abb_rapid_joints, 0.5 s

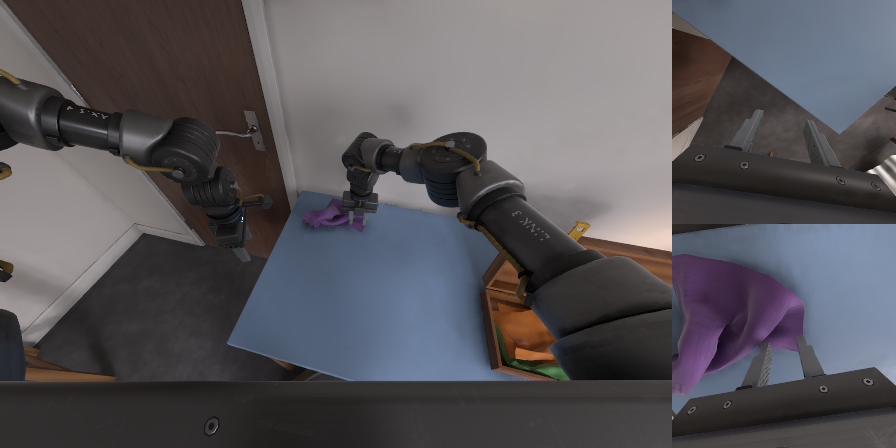R joints 85 -4 -117 46 -67 15 151, 627 -77 32, 0 0 -100, -12 -99 0, 35. L joints 110 32 -123 123 -62 3 97, 444 235 152, 0 0 -100, -99 -17 0, 57. Torso joints 738. Base. Head 0 52. Camera 126 0 647, 62 0 -78, 0 -100 0
T_ROB_R: MoveAbsJ [85.0,-3.9,-117.2,45.8,-66.7,14.7,150.8], vmax, fine, tool0;
T_ROB_R: g_MoveTo 34.8;
T_ROB_L: MoveAbsJ [110.3,31.9,-123.1,122.8,-62.4,3.0,96.5], vmax, fine, tool0;
T_ROB_L: g_MoveTo 57.0;
Set_torso [738.1];
Set_base [0.0,0.0,0.0];
Set_head [-0.1,51.6];

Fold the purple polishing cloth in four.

T_ROB_R: MoveAbsJ [84.4,-4.3,-119.1,45.6,-64.8,15.4,151.7], vmax, fine, tool0;
T_ROB_L: MoveAbsJ [110.2,31.9,-123.2,122.7,-62.3,3.0,96.5], vmax, fine, tool0;
Set_base [-0.1,0.0,0.0];
Set_head [0.0,51.6];
